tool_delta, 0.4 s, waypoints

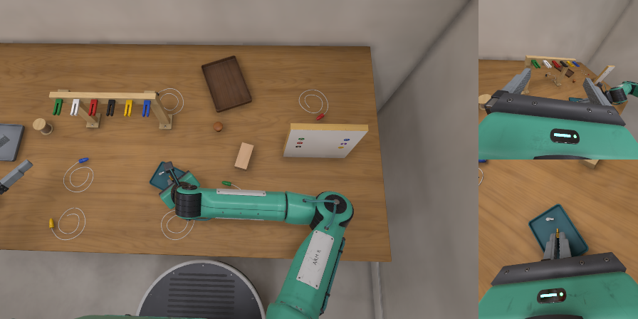R -239 1033 259, -40 79 47, 76 0 65, 6. L -575 768 267, 65 11 75, 75 -21 -62, 110. Base. Camera 1855, -3 95 30, 100 3 0

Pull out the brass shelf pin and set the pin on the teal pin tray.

R499500502499501501494 L500500500500500500500 B500499500
